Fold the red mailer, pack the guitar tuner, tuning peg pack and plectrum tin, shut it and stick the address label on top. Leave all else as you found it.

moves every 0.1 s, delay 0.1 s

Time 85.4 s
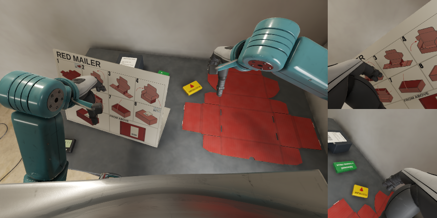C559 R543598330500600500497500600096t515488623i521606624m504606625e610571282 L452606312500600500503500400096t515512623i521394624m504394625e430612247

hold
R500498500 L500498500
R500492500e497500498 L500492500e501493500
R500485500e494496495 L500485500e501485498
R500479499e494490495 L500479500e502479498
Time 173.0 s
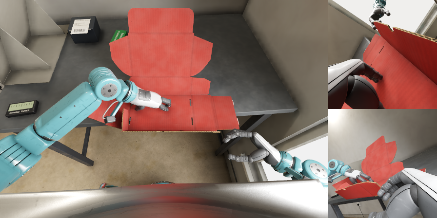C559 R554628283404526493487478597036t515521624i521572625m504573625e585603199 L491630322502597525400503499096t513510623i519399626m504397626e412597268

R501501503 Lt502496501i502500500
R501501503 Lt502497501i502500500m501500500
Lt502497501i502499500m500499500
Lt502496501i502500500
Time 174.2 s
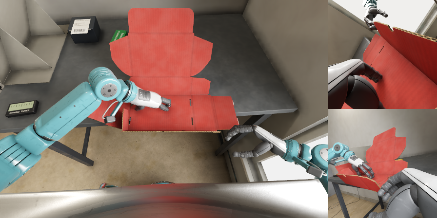C559 R558627285418554481466480592037t515521624i521573625m504573626e596600204 L491630322502597525400503499096t513511623i519399626m504397626e412597268

R506500507503493484500 L498505500499502492500t502494502i502501500
R504506508502494486500 L497502501499502490500t503489503i502503501m500502500
R501514510501496492500 L497503501499502492500m500502500
R501515512500498497500 Lt503498501i500496499m500498500
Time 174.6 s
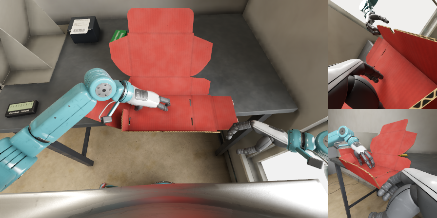C559 R560630288431569477455485588037t515521624i521573625m504573626e602599209 L491629321510596525401511500096t513511623i521401626m504399626e410597266

R502509513500498499500 Lt503498501
R502503513500498500500 Li500496499
R502501512500498500500 Lt504496502
R502501512500497500500m499500499
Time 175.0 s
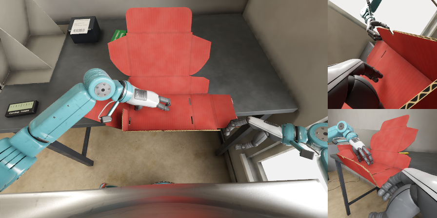C559 R561632293432569475452485586036t515521624i521573625m505573626e603600215 L491629321511596525401511501096t513513622i521397625m504396626e410597266

R502501512 Lt505494502
R502501513500498499500
R502501513500498499500m499502500 Lt506492503
R502501513499497500500 L499506500499500498500t507492503
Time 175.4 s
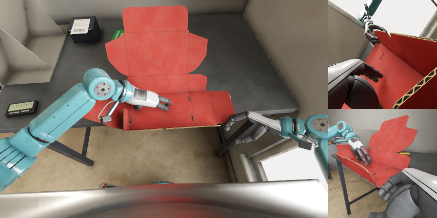C559 R562632298434570473448484584036t515521624i521573625m504572625e605601221 L491629321511596525401511501096t512513622i521397625m504396626e410597266

R502501512499497500500m499502501 Lt508491503
R502495504499499501500 L500504501499497501500t508491503
R501483490499501502500m499502501 L500501503499493507500t508490503
R500480482498503506500 L501504503499492508500t508491503
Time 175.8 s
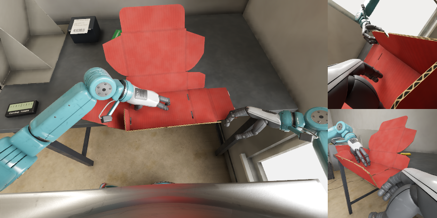C559 R563629298433568470447485584037t515521624i521573625m504574625e606600223 L491629322504597525400505496096t515509624i521397625m504396626e411597267

R498489485497505511500m500499500 L501513502499495504500
R495499490496508515500m501499500 L500516501499498501500t504496501
R494504492495509516500 L498516500499499500500t504496501
R494506493495508516500 Lt504496501
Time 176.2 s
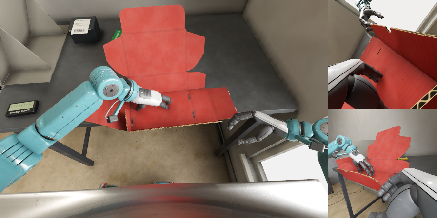C559 R561626293419553475459480589037t515521624i521573625m504573625e601602215 L491630323499597525400501492096t516509624i520397625m504396626e413597269

R495506494496508516500 Li501499500
R494506494496509516500
R494506493495509515500
R495505495496506512500 Lt504496502
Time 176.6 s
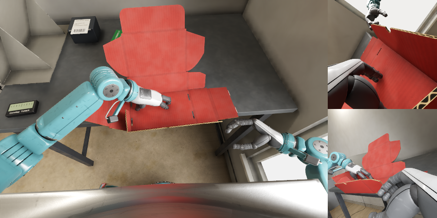C559 R558627290406531484476478595037t515521624i521573625m504573625e592605210 L491630323499597525400501492096t516509624i520398625m504396626e413597269

R498503498498503506500 Li502498499
hold
Li502497499
Lt503496501
R489501503500499500500 Lt503496501i502496499
